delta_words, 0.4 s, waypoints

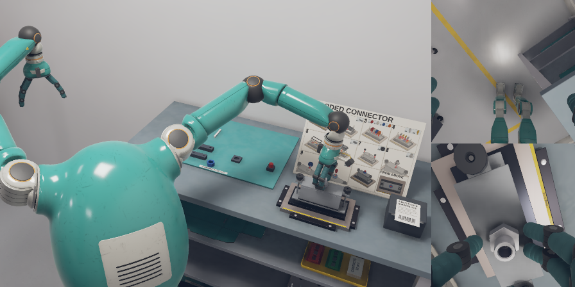R 408 911 1177, -1 100 -1, -65 -1 -76, 40, tips 0 -29 145, 12 28 146, -12 28 146. L -613 758 1429, 0 100 0, 89 0 46, 126, tips 0 75 145, 12 -74 147, -12 -74 147. Base. Camera 1031, 2 55 84, 100 -4 0

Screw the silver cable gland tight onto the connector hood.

R right 0 tipaway 1 ccw 49 close 9t500504500i500495500m500496500 L right 0
